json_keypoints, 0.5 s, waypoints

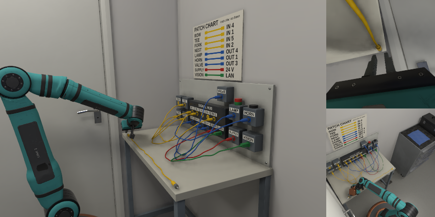R 474 215 40, 7 81 -58, -100 9 1, 22. Camera 63 -1054 406, 45 88 -18, 89 -46 -3
{"arm": {"points": [464.9, 117.8, 109.8, 494.4, 213.2, 40.1, 452.9, 217.2, 40.4]}}

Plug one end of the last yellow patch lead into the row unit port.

{"arm": {"points": [466.2, 122.5, 85.9, 494.7, 217.9, 15.8, 453.1, 221.3, 16.0]}}
